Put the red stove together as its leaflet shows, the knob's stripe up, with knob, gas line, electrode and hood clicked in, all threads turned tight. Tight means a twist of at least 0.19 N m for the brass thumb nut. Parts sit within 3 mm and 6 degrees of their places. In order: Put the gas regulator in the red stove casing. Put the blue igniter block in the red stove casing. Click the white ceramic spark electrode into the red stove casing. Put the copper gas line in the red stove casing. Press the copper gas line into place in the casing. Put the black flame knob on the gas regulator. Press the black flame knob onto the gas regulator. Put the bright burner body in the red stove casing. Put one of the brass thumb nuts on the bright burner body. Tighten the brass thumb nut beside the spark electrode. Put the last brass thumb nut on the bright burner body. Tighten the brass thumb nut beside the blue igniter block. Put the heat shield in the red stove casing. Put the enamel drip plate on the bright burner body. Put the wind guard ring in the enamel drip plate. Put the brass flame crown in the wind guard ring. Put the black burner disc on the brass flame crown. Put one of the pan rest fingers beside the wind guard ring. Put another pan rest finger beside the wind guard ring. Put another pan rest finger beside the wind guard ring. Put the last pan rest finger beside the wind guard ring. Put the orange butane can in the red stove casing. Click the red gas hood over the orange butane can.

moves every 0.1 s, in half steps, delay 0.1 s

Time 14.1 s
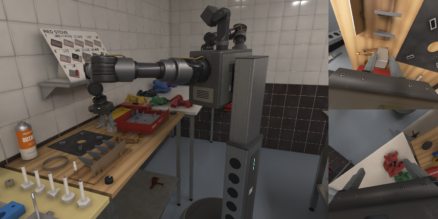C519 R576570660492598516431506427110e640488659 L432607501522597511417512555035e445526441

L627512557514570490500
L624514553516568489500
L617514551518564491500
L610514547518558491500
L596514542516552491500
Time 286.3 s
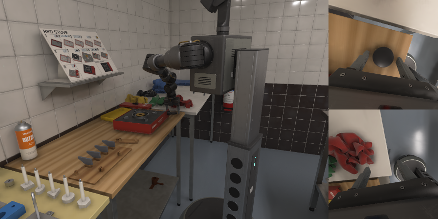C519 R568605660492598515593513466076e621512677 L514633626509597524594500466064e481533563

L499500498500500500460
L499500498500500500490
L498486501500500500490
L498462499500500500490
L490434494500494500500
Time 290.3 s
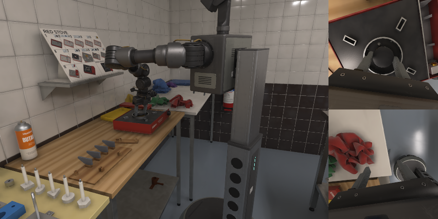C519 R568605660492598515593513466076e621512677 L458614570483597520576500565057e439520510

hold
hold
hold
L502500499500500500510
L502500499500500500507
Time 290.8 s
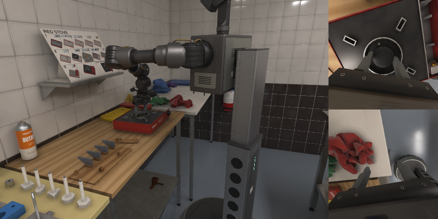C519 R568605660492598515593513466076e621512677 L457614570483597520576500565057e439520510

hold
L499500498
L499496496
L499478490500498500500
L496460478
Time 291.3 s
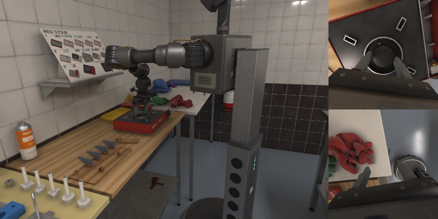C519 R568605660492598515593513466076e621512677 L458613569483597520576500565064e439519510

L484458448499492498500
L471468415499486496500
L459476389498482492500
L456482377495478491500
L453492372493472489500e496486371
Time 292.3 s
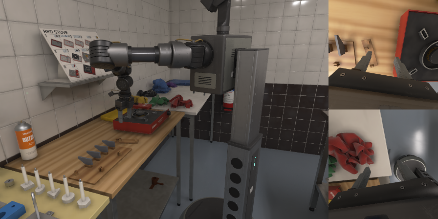C519 R568605660492598515593513466076e621512677 L439610518491599508545497589064e438516458

L456534383495484495500
L461528395495490495500
L467524409495492497500
L471524423498494499500
L478526442498496499500
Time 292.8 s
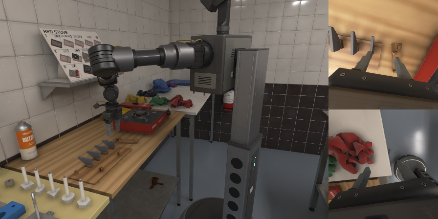C519 R568604660492598515593513466076e621512677 L429617493494600503536499593064e446520439

L484526457498496501500
L492516477498498501500
hold
hold
hold
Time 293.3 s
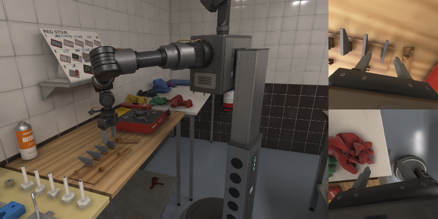C519 R568605660492598515593513466076e621512677 L427620487495600502535500594064e447521436

hold
L498500501500500500462
hold
L500500500
hold
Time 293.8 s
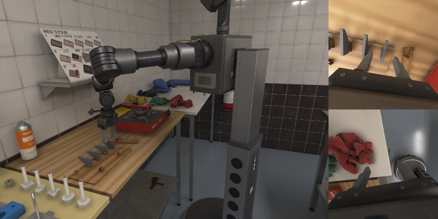C519 R568605660492598515593513466076e621512677 L427620487495600502535500594043e447521436

hold
hold
L500504500
L498520501e494502510
L499534502e493506512
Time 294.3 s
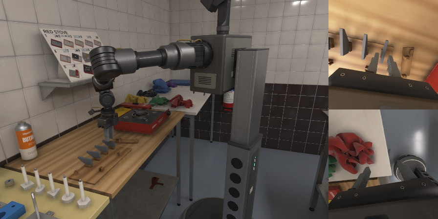C519 R568605660492598515593513466076e621512677 L427622487495600502535500594026e447521436

L499536502e493508512
L500530500
L500518500
hold
hold
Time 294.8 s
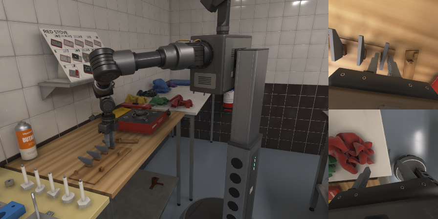C519 R568605660492598515593513466076e621512677 L427628488495600502535500594026e446523439

L500498500500500500474
L500500500
hold
hold
hold
L503486503
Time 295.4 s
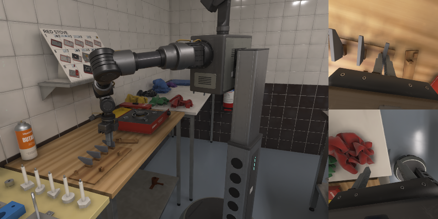C519 R568605660492598515593513466076e621512677 L427628488495600502535500594007e446523439

L506464509500502500500
L519450532502506501500
L538450562504512501500
L553454589502520499500
L561456604502526499500e465480576
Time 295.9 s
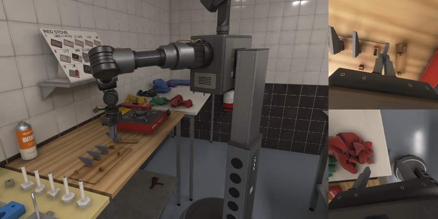C519 R568604659492598515593513466076e621512677 L433618498494600504542499591007e444520442

L566454615502532501500e463476593
L568452614502538501500e466474604
L572452611501546502500e469472616
L573454609498556501500e475470623
L574464606498556501500e483472629
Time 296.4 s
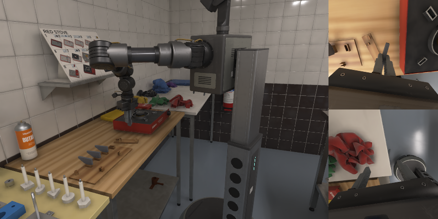C519 R568604660492598515593513466076e621512677 L450606526495600507571499571007e436513469

L570480599498548501500e493484628
L566486592501538502500e498488616
L557498580502528501500e504494600
L545508560502520499500e506504577
L532522541502512499500
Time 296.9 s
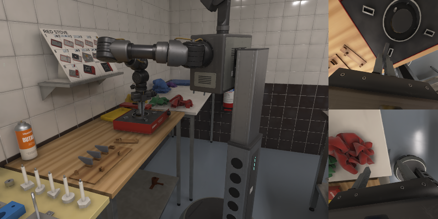C519 R568605660492598515593513466076e621512677 L465604547496600508589500545007e436511496

L516520522500506500500
hold
L501502502
hold
hold
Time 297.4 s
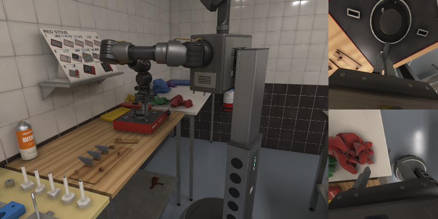C519 R568605660492598515593513466076e621512677 L467607550496600508590500543007e436513501

hold
L499502498
L499506498502502499500
L499508498
L500510500
L500510500
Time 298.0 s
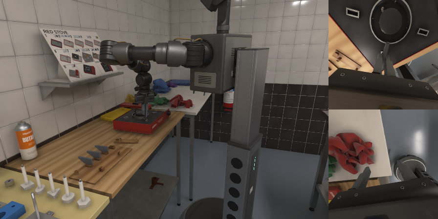C519 R568605660492598515593513466076e621512677 L467608549497600509591500542007e436515500

L500510500
L500510500
L500510500
L500510500
L500510500
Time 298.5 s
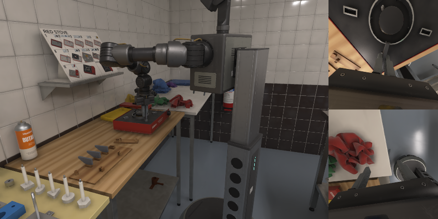C519 R568605660492598515593513466076e621512677 L467611550497600509591499542007e436517500

L500512500
L500510500
L500506500
L500500500
hold
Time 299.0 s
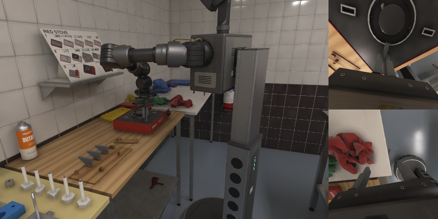C519 R568605660492598515593513466076e621512677 L467613550496600508591500542007e436518500

hold
hold
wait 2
L499500498500500500519
hold
hold
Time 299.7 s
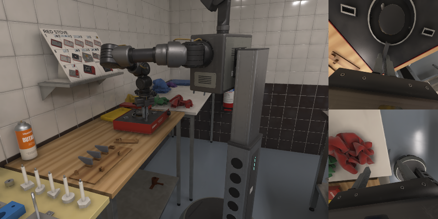C519 R568605660492598515593513466076e621512677 L467613549497600508591499542021e436518500

hold
L502492499
L502468499
L495446489498494501500
L477442461496476495500
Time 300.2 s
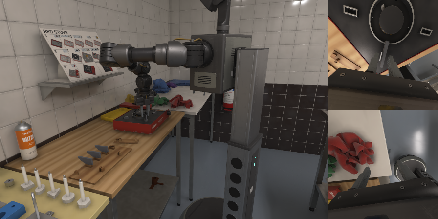C519 R568605660492598515593513466076e621512677 L467608549496600508590500543026e436514499

L456452429493458489500
L436476401490450486500
L426496387490452486500e503496373
L422514380490456486500e510508369
L422522382491462490500e516514375
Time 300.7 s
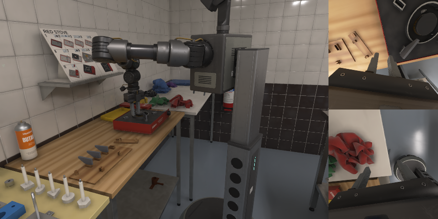C519 R568604660492598515593513466076e621512677 L452602526505600502568496574026e436511471

L427528383492468492500e522516388
L429530383493472496500
L431534382493474498500
L433534383493478498500
L439536388493480498500
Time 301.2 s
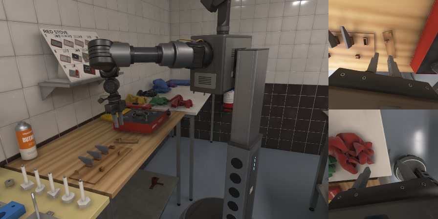C519 R568604660492598515593513466076e621512677 L435610497510599497548497588026e442516446

L443534397496480499500e523508448
L451532410496482501500e521506461
L459530426496486501500e512510474
L470530444496492501500
L477526463498494501500
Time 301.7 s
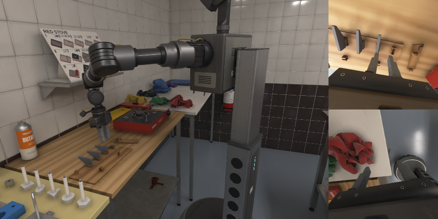C519 R568605660492598515593513466076e621512677 L423618476512599496536500593026e446518437

L488516480
hold
L500500500
hold
Le497492505
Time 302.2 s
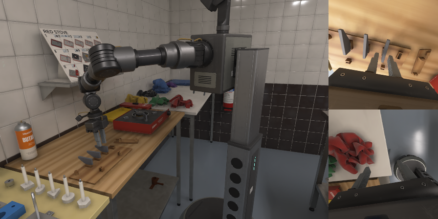C519 R568605660492598515593513466076e621512677 L422620474512599496534500594026e446519437

L501512502
L502530506499500498500
L505542505
L503534503
L502520499
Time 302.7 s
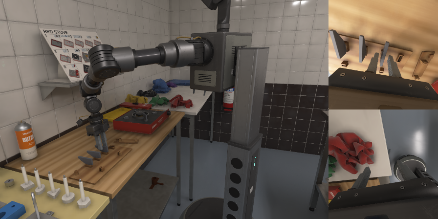C519 R568605660492598515593513466076e621511677 L422627474513599495534500594026e445521440

hold
hold
L500500500
hold
L500500500500500500474
hold
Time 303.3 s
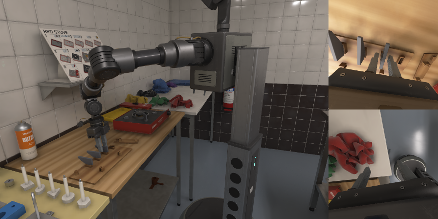C519 R568605660492598515593513466076e621511677 L422628474512599495534500594026e445521441

hold
hold
hold
hold
L501492502
L501474510500496500500
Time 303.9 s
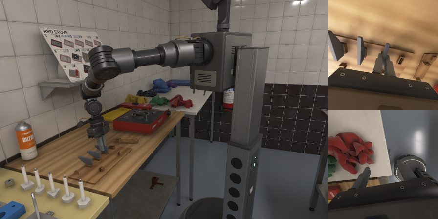C519 R568605660492598515593513466076e621511677 L422627474512599495534500594007e445521440

L503456528498490501500
L510454561499478502500
L516458591497468503500
L520464613497458503500
L521464623497452503500e468488575
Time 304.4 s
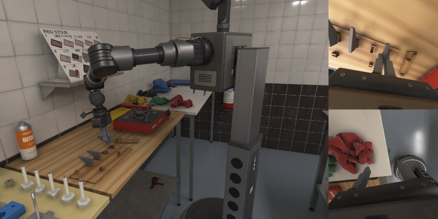C519 R568604660492598515593513466076e621511677 L425618490511599496514502599007e442518447

L521468623496448501500e471486585
L519466623497446503500
L520466621497444503500
L520468619497442503500e483488592
L519468617496436501500e487478597
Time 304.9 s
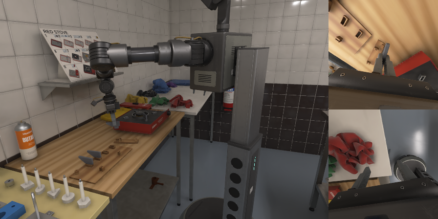C519 R568604660492598515593513466076e621511677 L430610520510599498469505595007e436516468

L514470612496434501500e493478597
L514472606496432501500e498478592
L515474602498430501500e502480584
L515476595499428502500e503484574
L516482591499426502500
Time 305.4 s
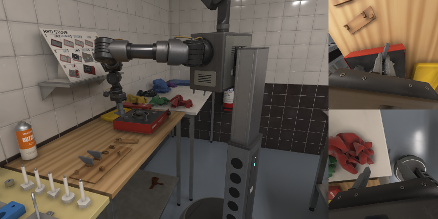C519 R568605660492598515593513466076e621511677 L434603546510600501421507561007e435511490

L521486592499426502500e510492574
L525492591499426502500e516494581
L529494598499426504500e519500584
L532502597500428506500e520514582
L534504596502434508500
